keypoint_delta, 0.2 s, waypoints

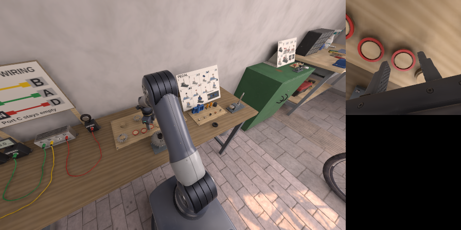R -163 661 528, 0 100 0, 23 0 97, 52. Base. Camera 688, 0 72 69, 100 0 0

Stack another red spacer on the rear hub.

R500505499 B500500500
